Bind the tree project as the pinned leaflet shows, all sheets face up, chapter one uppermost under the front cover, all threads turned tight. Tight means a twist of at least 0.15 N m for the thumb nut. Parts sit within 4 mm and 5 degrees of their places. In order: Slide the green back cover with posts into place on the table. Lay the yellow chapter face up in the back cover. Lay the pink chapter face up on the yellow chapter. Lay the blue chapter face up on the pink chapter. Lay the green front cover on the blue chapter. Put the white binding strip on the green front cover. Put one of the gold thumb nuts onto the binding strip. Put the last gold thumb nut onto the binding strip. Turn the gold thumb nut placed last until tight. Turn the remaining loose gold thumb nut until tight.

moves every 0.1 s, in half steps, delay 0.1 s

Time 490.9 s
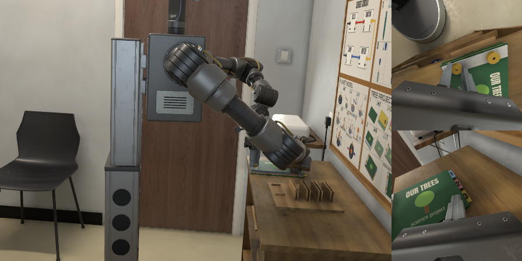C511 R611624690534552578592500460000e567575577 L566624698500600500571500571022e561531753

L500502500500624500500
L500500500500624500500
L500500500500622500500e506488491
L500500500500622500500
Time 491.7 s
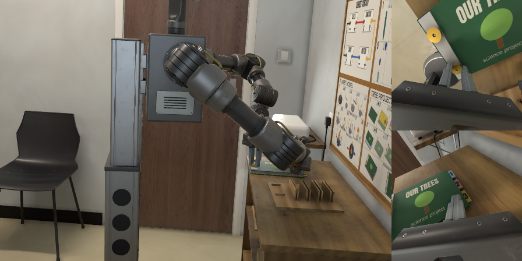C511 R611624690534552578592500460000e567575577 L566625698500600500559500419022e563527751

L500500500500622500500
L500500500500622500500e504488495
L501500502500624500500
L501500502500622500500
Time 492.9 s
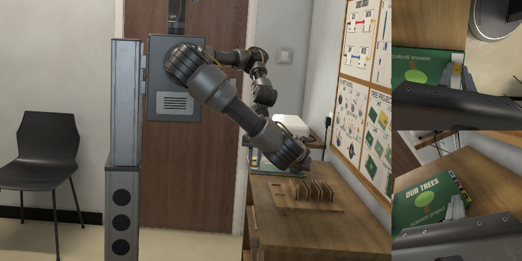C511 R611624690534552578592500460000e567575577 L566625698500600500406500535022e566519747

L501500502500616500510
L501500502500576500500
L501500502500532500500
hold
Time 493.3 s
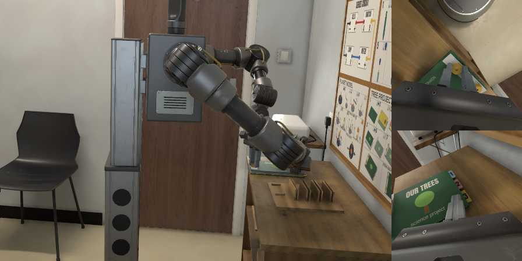C511 R611624690534551579592500460000e567575577 L566625698500600500454500589029e566517746

L502502499500492500500
L502502499500454500500e502500499
L503502500500414500500
L501500502500392500500
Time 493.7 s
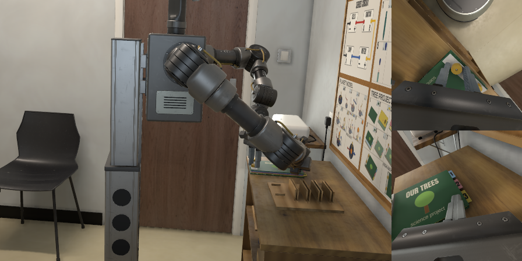C511 R611624690534551579592500460000e567575577 L566625698500600500447500585032e566517746

L501502502500386500500
L503500500500386500500
L503502500500386500500e498508507
L503502500500386500500
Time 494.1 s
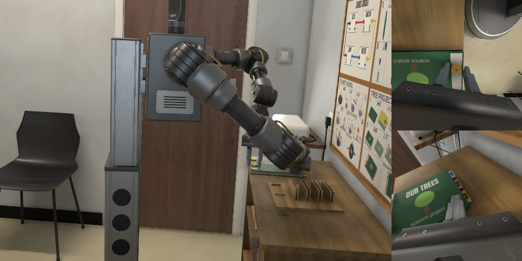C511 R611624690534551579592500460000e567575577 L566625698500600500403500523032e565520748

L500502500500384500500
L501500502500384500500
L501500502500388500500e496508508
L503500500500386500500
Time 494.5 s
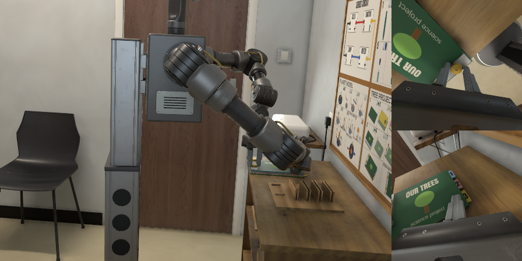C511 R611624690534551579592500460000e567575577 L566625698500600500415500447032e565522749

L502502499500386500500
R499514496 L503502500500384500500e497512502
L503500500500386500500
R500516497 L501500502500386500500
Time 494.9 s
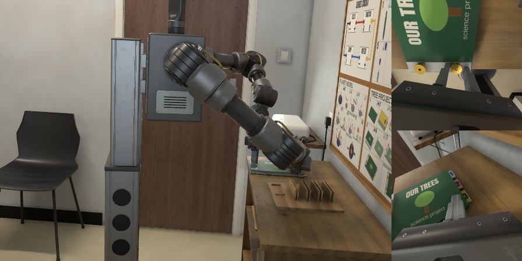C511 R611624690534551579592500460000e567575577 L566625698500600500479500402032e564524750

L500502500500386500500e498508501
R499514498 L500502500500386500500
L501500502500386500500
L501500502501386502500
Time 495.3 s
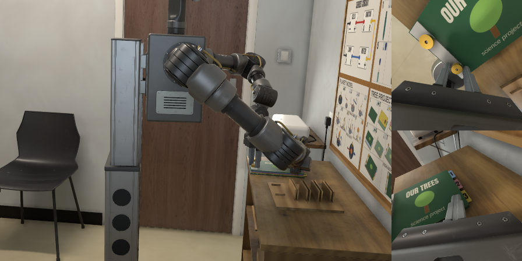C511 R611624690534552579592500460000e567575577 L566625698500600500556500417032e563526751

L503502500500394500482e499508498
L500502500500430500500
hold
hold
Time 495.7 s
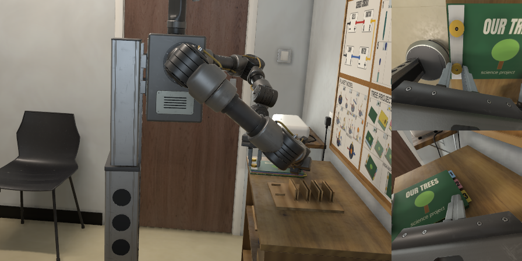C511 R611624690534552578592500460000e567575577 L566625698500600500596500472023e563528751

hold
L500500500500500500491
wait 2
L502500499500546500500
L502500499501594502500
L502500499501620502500
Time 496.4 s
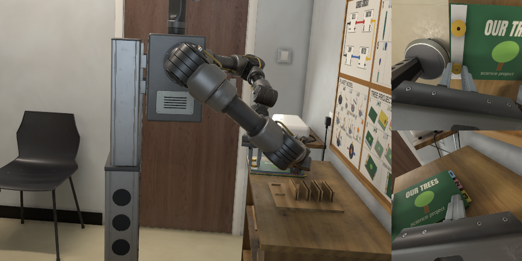C511 R611624690534552578592500460000e567575577 L566625698500600500594500465022e563528751

L500500500500622500500e504488495
L500500500500620500500
L500500500500620500500
L500500500500620500500e504488495
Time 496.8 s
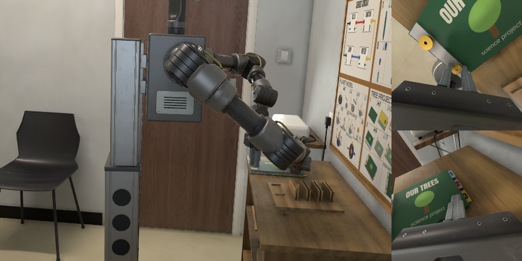C511 R611624690534552578592500460000e567575577 L566625698501600500536500407022e563526751

L501500502500620500500
L501500502500620500500e505482494
L501500502500618500500
L501500502500602500500
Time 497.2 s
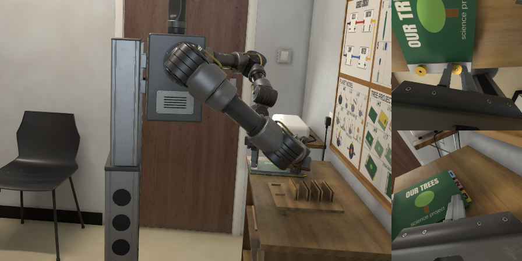C511 R611624690534552578592500460000e567575577 L566625698500600500455500411022e564523750

L501500502500580500500
L501500502500546500500
L501500502500520500500
hold
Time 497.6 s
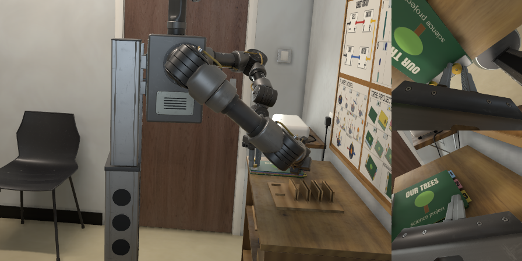C511 R611624690534552578592500460000e567575577 L566625698500600500415500448022e565522749

hold
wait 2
L500500500500500500510
hold
hold
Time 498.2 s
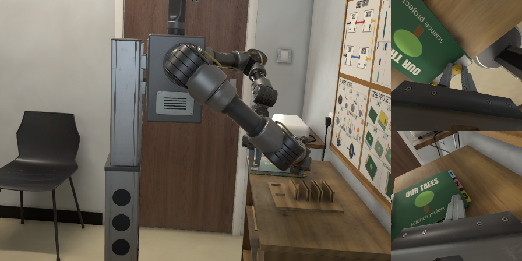C511 R611624690534552578592500460000e567575577 L566625698500600500414500450022e565522749

hold
L503502500
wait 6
L503502500
hold
hold
hold
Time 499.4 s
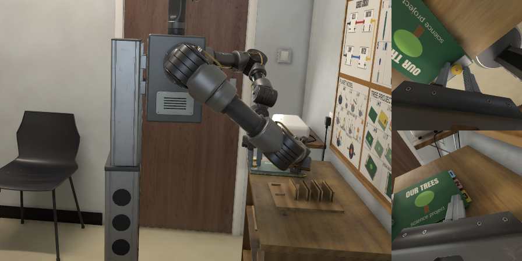C511 R611624690534552578592500460000e567575577 L566625698500600500414500450032e565522749

L501500502500500500482
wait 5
L503500500500500500492
hold
hold
hold
hold
L503500500500516500500
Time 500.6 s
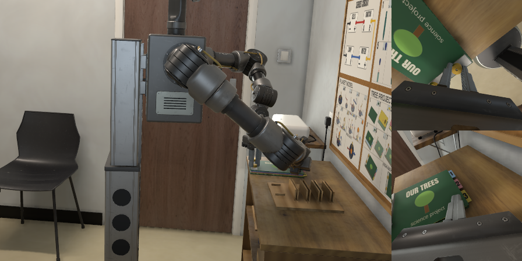C511 R611624690534552578592500460000e567575577 L566625698500600500414500450022e564522749

L503500500500536500500
L503500500500554500500
L503500500500562500500e504488495
L503500500500544500500
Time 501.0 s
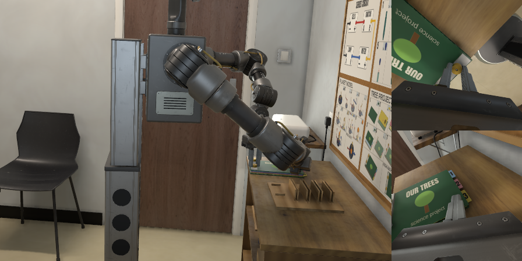C511 R611624690534552578592500460000e567575577 L566625698500600500405500468022e565522749

hold
L502500499
R500516497 L502500499500502500500
hold
L502500499500526500500
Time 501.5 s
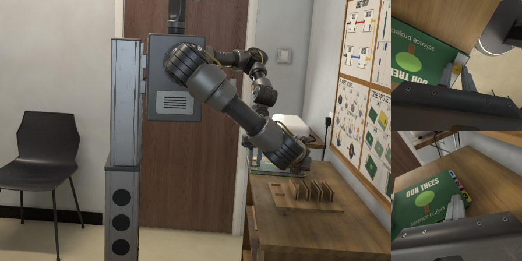C511 R611624690534552578592500460000e567575577 L566625698500600500401500487022e565520748

L502500499500570500500
L502500499500596500500
L502500499500590500500
L502500499500564500500e504490492
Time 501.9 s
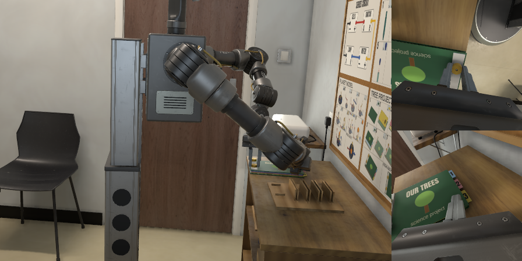C511 R611624690534551579592500460000e567575577 L566625698500600500403500524022e565520748

L503500500500534500500
hold
hold
hold
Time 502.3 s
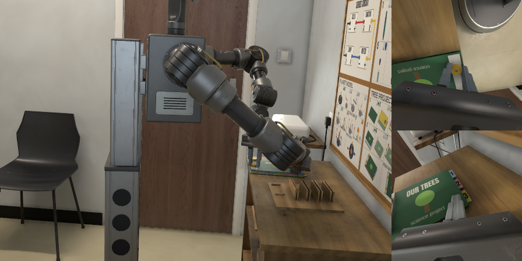C511 R611624690534551579592500460000e567576577 L566625698500600500414500551024e566519747

L504500499500502500510
L504500499500502500508
hold
L500502500
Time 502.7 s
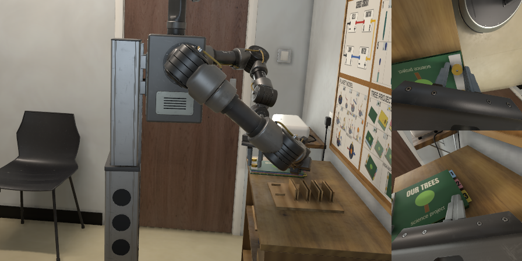C511 R611624690534551579592500460000e567575577 L566625698500600500414500551032e566518747

hold
hold
hold
L501492502500456500500
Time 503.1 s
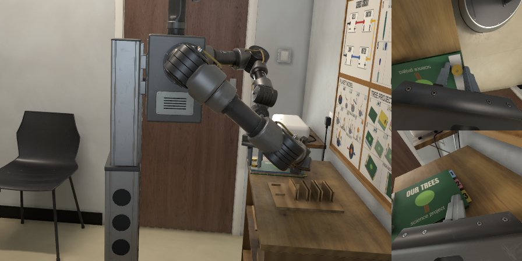C511 R611624690535551579592500460000e567575577 L566625698500600500414500551032e566519747

L501482502500410500500
L501478502500386500500
L502482503500386500500e495494511
Re497498502 L503492508500386500500e494496512
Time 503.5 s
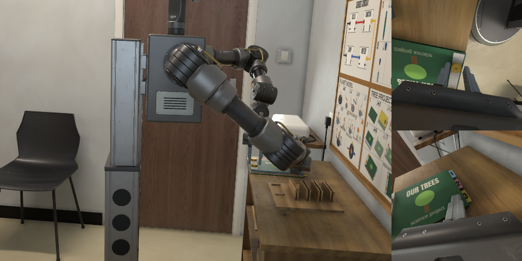C511 R611624690534551579592500460000e567575577 L566622698500600500400500505032e565518748

L504498512500386500500e493500518
L503502518500384500500e489506523
L504500522500384500500e486506525
L503500525500384500500e484506529
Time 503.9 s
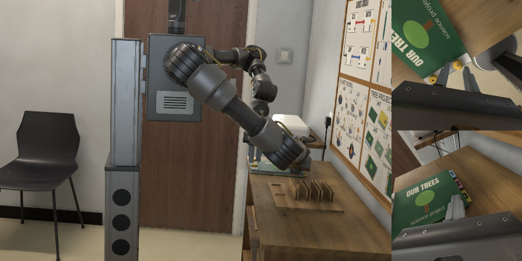C511 R611624690534551579592500460000e567575577 L566621700500600500427500432032e563518751

L503498528500384500500e483502527
L504500529500384500500
L505500531500386500500
R499514498 L504500532500386500500
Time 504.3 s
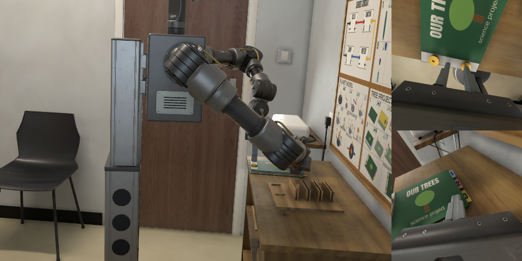C511 R611624690534551579592500460000e567575577 L567620705500600500499500400032e560519757

L504500532501386502500
L502500530501384502500e482500526
R500516497 L504500529500386500500e480500524
L504498526500384500500e480500524
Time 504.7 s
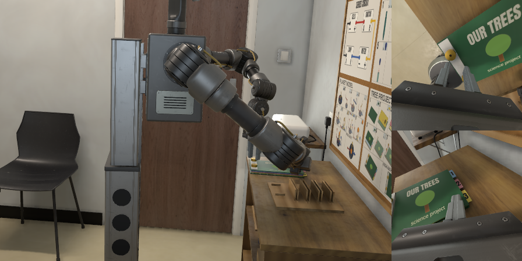C511 R611624690534552578592500460000e567575577 L567620712500600500572500430032e556521763

R499514498 L503500525500386500500e481508521
L504500522500386500500e485506516
L504500519500386500500e487506512
L504502512500384500500e490508510
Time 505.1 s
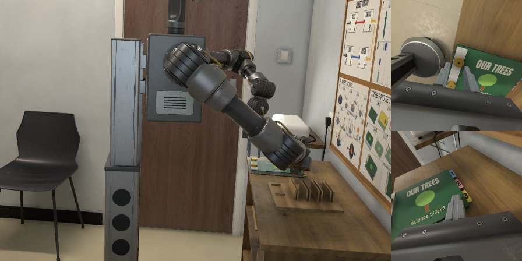C511 R611624690534552578592500460000e567575577 L568620717500600500600500503032e552521767

L500504507500384500500e491510509
L501512504500384500500
L502516503500386500500
R500516497 L501520502500386500500e499520498
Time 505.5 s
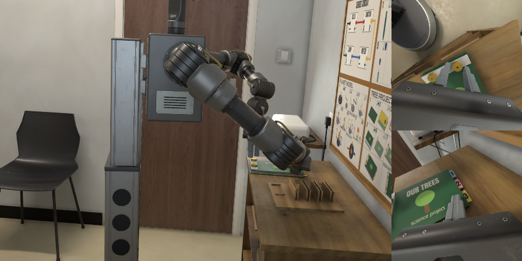C511 R611624690534552578592500460000e567575577 L568620718500600500567500574032e550523769

L502518499500392500480e498516501
L502512499498430501500e500508497
R500514497 L502506499498470501500e498504501
hold
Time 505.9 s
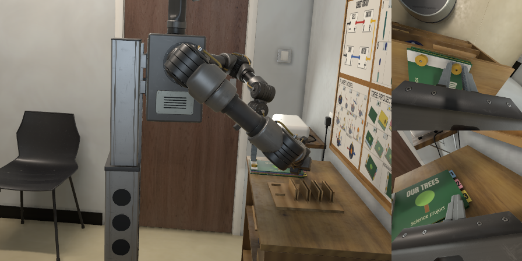C511 R611624690534552578592500460000e567575577 L568623719500600500504500600024e550527769

hold
R500516497
hold
hold
R499514498 L501504502500550500500
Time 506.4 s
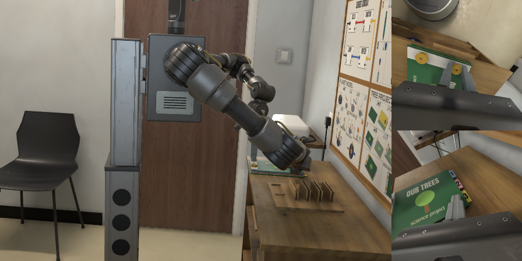C511 R611624690534551579592500460000e567575577 L568624718500600500501500600022e550527769

L501504502500596500500
R500516497 L501504502500620500500
R500516497 L502504499500626500500e506488495
L502504499500626500500
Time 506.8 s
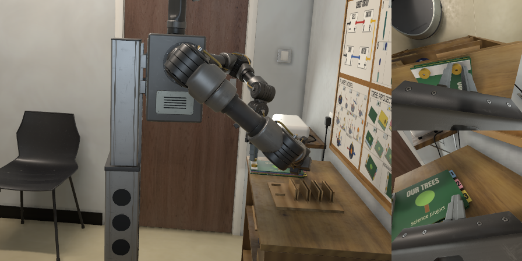C511 R611624690534551579592500460000e567575577 L568624719500600500559500581022e550526769

L500504497500626500500
L500504497500626500500
L499504498500626500500e507490492
L499504498500626500500
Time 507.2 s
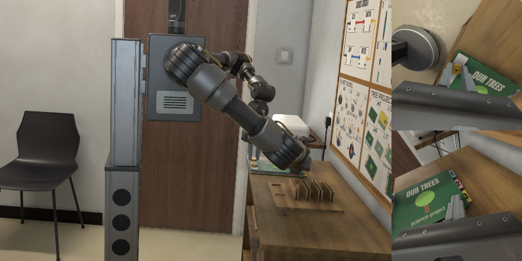C511 R611624690534551579592500460000e567575577 L568624719500600500600500508022e550524768

L499504498500626500500
L497504500500626500500e505492494
L497504500500626500500
L496504501501626502500
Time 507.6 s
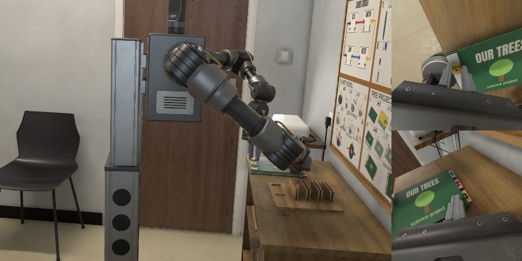C511 R611624690534551579592500460000e567575577 L568624718501600500571500430022e552522767

L496504501501626502500e506488495
R499514498 L497504502501624502500
L495504504501626502500
L495504504501626502500
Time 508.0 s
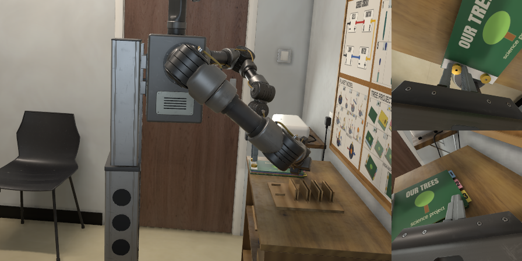C511 R611624690534551579592500460000e567575577 L569624718501600500494500400022e553520766

L496504505501626502500e498504501
R499514498 L496504505501626502500
L498504507503626500500
L499504506503626500500
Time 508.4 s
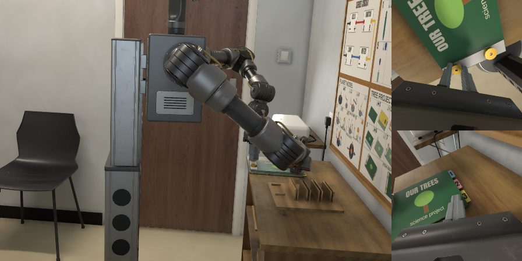C511 R611624690534552578592500460000e567575577 L568624718500600499420500439022e553520766

L499504506503624500500
Re498502504 L499504506500626500500e497506502
R500516500 L501504504500626500500
L501504504500626500500
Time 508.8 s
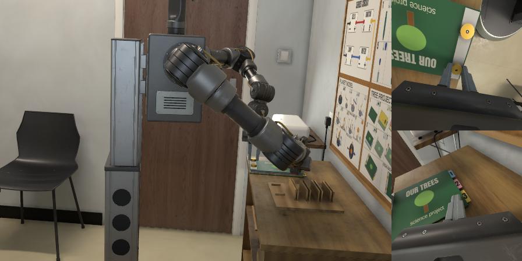C511 R611624690534552578592500460000e567575577 L568624718500600500402500520022e553519766

L502504503500616500510
L502504503500578500500
hold
R500516497
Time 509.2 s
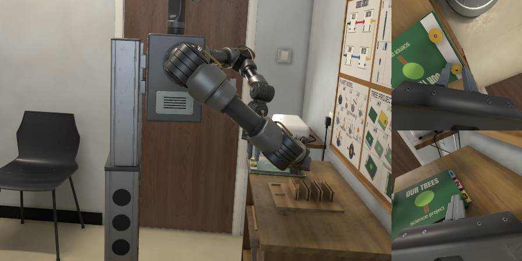C511 R611624690534551579592500460000e567575577 L568624718500600500435500576032e553519766

L503500500500494500500
L503500500500454500500
L501500502500410500500e497506502
L501502502500384500500
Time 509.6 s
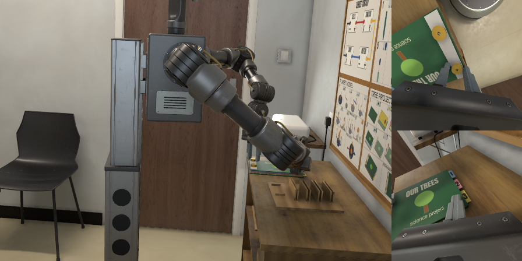C511 R611624690534551579592500460000e567575577 L568624718500600500421500561032e553519766

L501502502500378500500
L503500500500376500500
L501502502501376502500e498508501
L502502499500378500500
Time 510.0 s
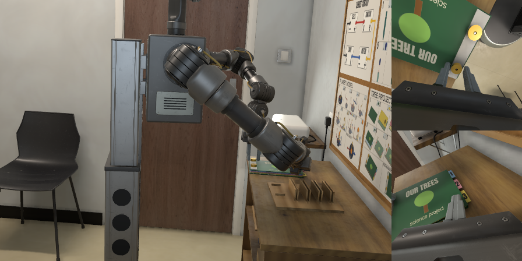C511 R611624690535551578592500460000e567576577 L568624719500600500402500481032e552522767

L502502499500378500500
L500502500500378500500
L501500502500378500500e497506502
L501500502500376500500
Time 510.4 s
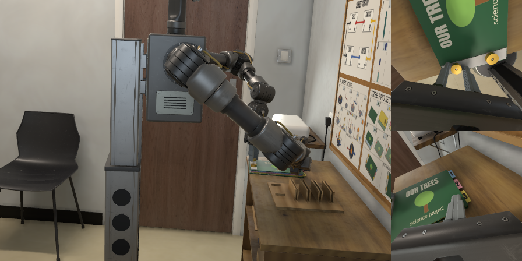C511 R611624690534551579592500460000e567575577 L568624718500600500449500414032e551524768

L503500500500376500500
L502502499500376500500
L503502500500378500500e498506501
L501502502500378500500
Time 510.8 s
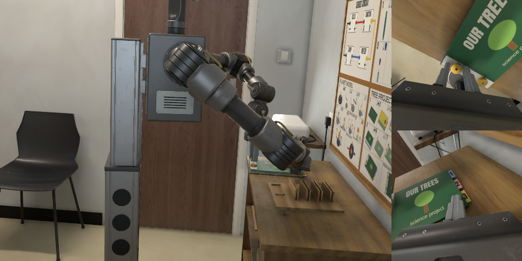C511 R611624690534551579592500460000e567575577 L568624718500600500532500405032e550526769

L501500502500378500500
L500500500500378500500
L502502499500378500500
L502502499500376500500e500504500
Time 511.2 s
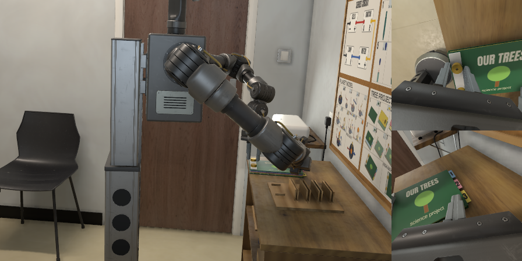C511 R611624690534551579592500460000e567575577 L568624719500600500593500462032e549528769

L503502500498378501500
L503500500498378501500
L501502502501378502500
L501502502501378502500
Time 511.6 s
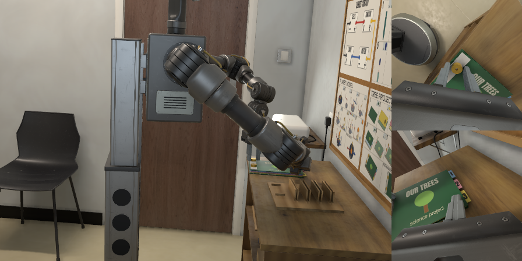C511 R611624690534551579592500460000e567575577 L568624719500600500589500545032e548529770

L500502500500378500500e498504501
L502500499500378500500
L502500499500386500482
L503500500500424500500
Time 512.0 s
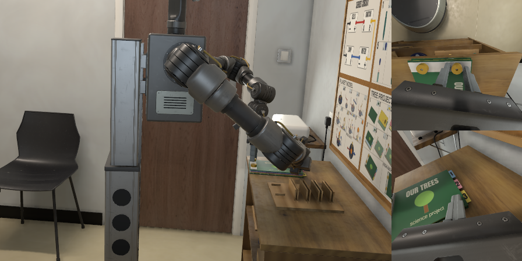C511 R611624690534551579592500460000e567575577 L568624718500600500525500597032e548531770

L501502502500468500500
hold
hold
hold
L501502502500548500500
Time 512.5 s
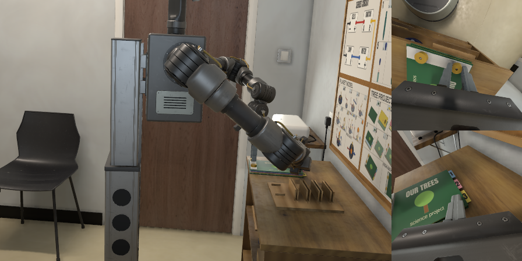C511 R611624690534551579592500460000e567575577 L568624719500600500502500600022e548532770

L501502502500594500500
L501502502500620500500e503488500
L501502502500622500500
L501502502500622500500
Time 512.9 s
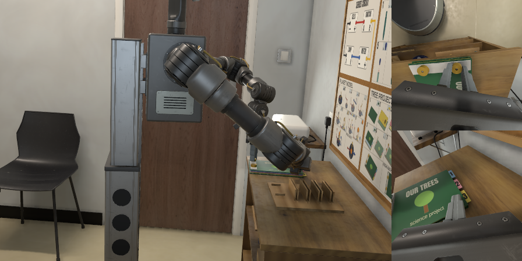C511 R611624690534551579592500460000e567575577 L568624719500600500551500586022e548531770

L501502502500624500500
L501502502500622500500e506486495
L501502502501622502500
L503502500501624502500
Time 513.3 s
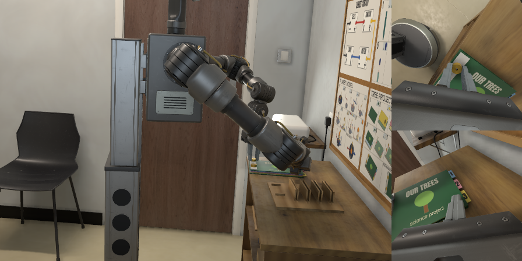C511 R611624690534551579592500460000e567575577 L568624718500600500598500518022e549529770

L503502500500622500500
L503502500500622500500
L503502500500622500500e506486495
L503502500500622500500
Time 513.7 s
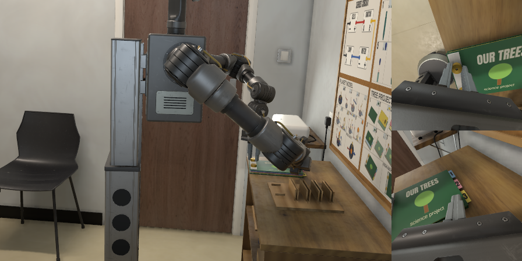C511 R611624690534551579592500460000e567575577 L568624719500600500578500438022e549527769

L503502500500624500500
L503502500500622500500
L503502500500622500500e507488492
L503502500500622500500
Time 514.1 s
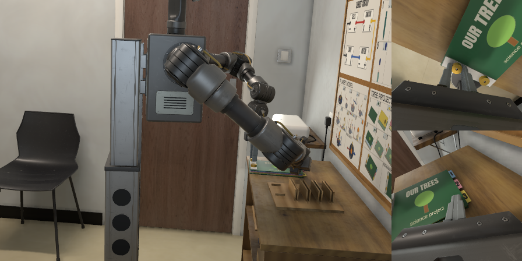C511 R611624690534551579592500460000e567575577 L568624719500600500505500400022e550525768

L503502500500622500500
L503502500500624500500
L503502500500624500500
L503502500500622500500e507488492
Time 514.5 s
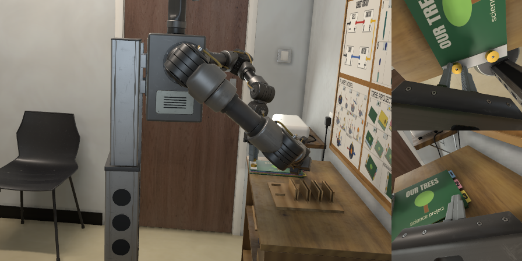C511 R611624690534551579592500460000e567575577 L568624719500600500427500431022e551523768

L503502500500622500500
L502502499500622500500
L502502499500622500500e507488492
L502502499500622500500
